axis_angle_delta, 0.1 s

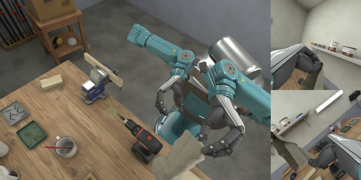R 495 -78 373, 58 77 -26, 77 -62 -13, 36, tips 15 21 124, 21 72 125, 4 72 125. L 618 40 522, 92 -10 -38, -25 -90 -37, 0, tips 15 -41 123, 22 -54 125, 4 -55 124. Camera 819 -32 886, -47 -32 -82, -66 75 8

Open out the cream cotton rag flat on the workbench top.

right gripper: 3.6; thumb: 0.0 0.0 0.0; index: 0.0 0.0 0.0; middle: 0.0 0.0 0.0
left position: 0.0 0.0 0.0; thumb: 0.2 -1.1 -0.4; index: -0.1 0.8 -0.3; middle: 0.0 0.2 -0.1
